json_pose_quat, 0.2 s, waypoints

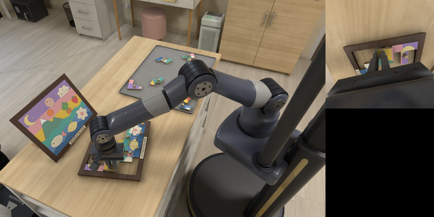R 353 571 856, 1 0 -100, 70 71 0, 11. Base. Camera -101 755 1645, 48 -49 -72, -72 -70 0
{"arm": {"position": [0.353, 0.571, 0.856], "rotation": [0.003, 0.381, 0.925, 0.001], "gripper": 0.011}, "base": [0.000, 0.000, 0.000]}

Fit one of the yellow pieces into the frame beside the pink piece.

{"arm": {"position": [0.353, 0.570, 0.846], "gripper": 0.000}}
